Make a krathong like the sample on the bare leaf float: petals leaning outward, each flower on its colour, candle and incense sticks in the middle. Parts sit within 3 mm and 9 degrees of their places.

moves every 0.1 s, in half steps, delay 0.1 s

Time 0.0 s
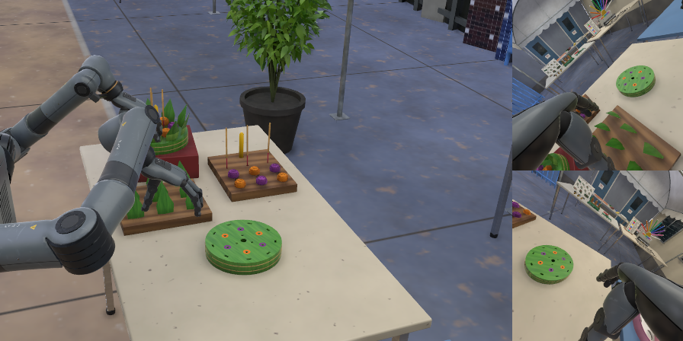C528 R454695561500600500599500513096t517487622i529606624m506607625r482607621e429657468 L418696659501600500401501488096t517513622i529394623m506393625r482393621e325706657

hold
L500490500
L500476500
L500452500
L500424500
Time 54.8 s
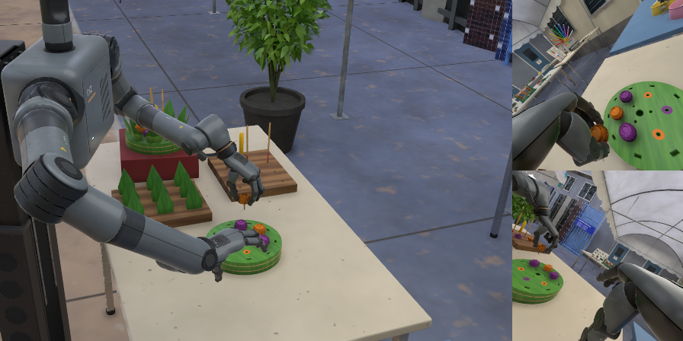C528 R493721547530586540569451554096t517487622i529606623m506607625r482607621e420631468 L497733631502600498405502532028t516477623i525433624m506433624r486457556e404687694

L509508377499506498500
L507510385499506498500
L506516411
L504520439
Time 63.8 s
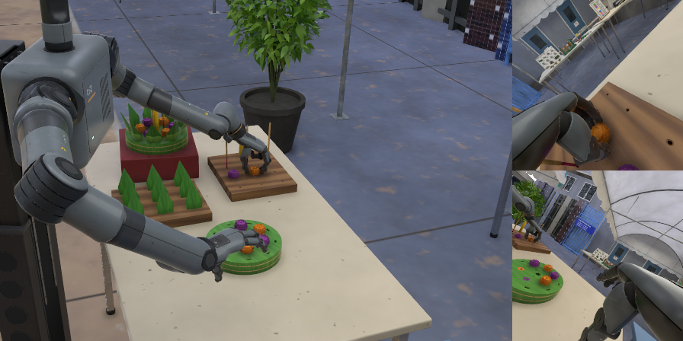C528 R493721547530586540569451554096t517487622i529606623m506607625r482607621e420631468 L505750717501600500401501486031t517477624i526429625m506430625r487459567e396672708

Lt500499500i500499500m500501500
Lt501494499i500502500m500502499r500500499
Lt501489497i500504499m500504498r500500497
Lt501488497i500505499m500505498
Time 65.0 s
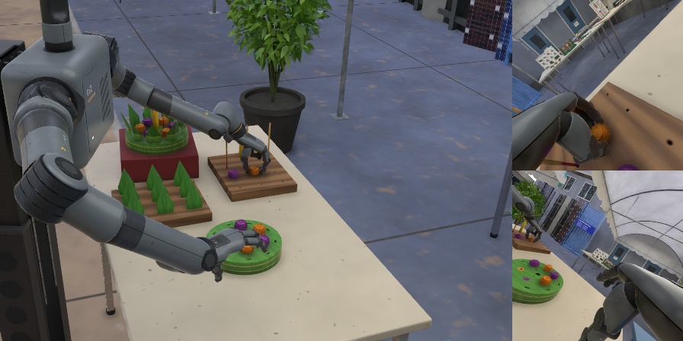C528 R493721547530586540569451554096t517487622i529606623m506607625r482607621e420631468 L505749717501600500401501486027t516475624i526431625m506432625r487459559e396671708

L500460500r500499498
L500452497
L497458482
L493470461500502500500
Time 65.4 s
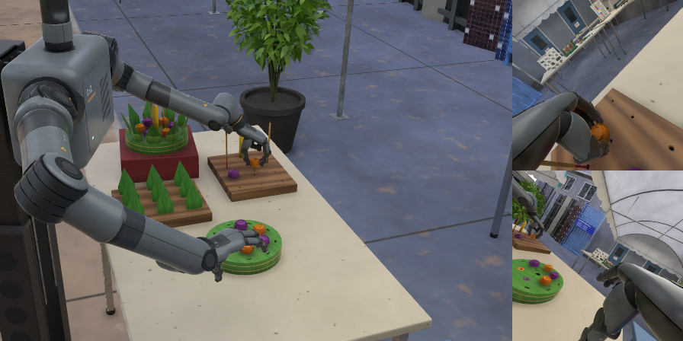C528 R493721547530586540569451554096t517487622i529606623m506607625r482607621e420631468 L505740716501600501401501486027t517475624i526431625m506432625r487458557e394667711

L485480430500506500500
L481482403500512500500
L477486390500518500500
L476488382500520500500
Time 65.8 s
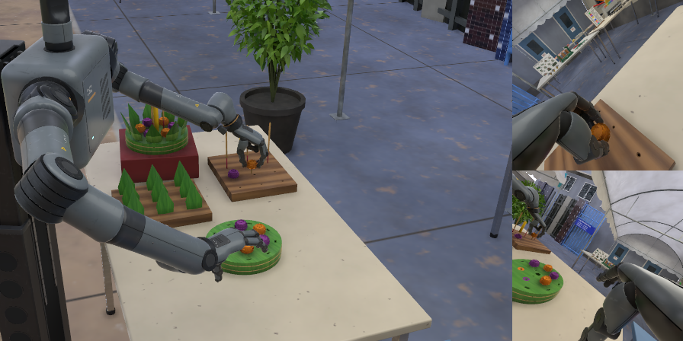C528 R493721547530586540569451554096t517487622i529606623m506607625r482607621e420631468 L501736697501600501400501494027t517475624i526431625m506432625r487458557e389669709

L476490378498522501500
L476492378498522501500
L475494381497522500500
L475496381499522498500e508520487
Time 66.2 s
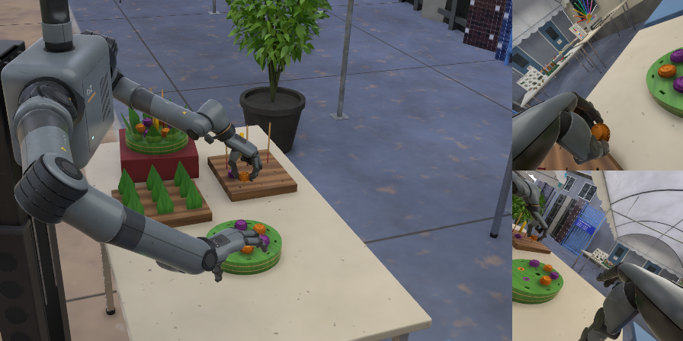C528 R493721547530586540569451554096t517487622i529606623m506607625r482607621e420631468 L495735671501600500400501510027t517475624i526431625m506432625r487458557e387673706

L476496378500524500500e514524485
L476496378498524501500e517530479
L476498378497522500500e521534473
L474502379497522500500
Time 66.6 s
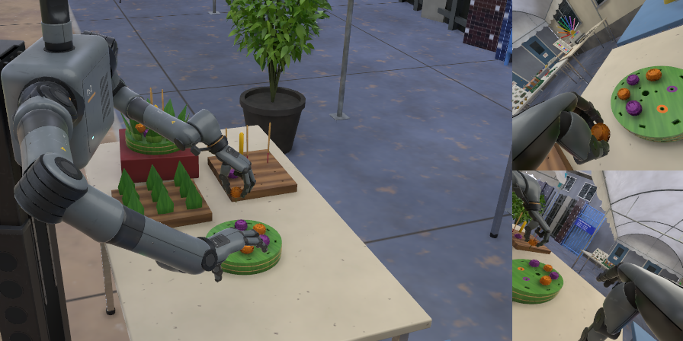C528 R493721547530586540569451554096t517487622i529606623m506607625r482607621e420631468 L489734644502600500404502527027t517475624i526431625m506432625r487458557e391680701

L476504385498518501500
L478506396500514500500
L484512421500508500500
L489520449
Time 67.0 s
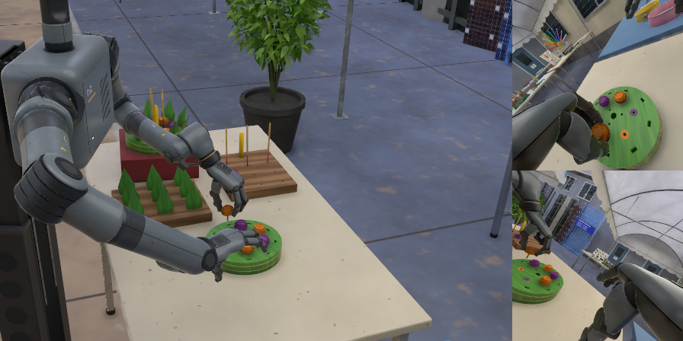C528 R493721547530586540569451554096t517487622i529606623m506607625r482607621e420631468 L485735624502600500407502536027t517475624i526431625m506432625r487458557e395686695

L494526475
L497526492
L500518500
hold
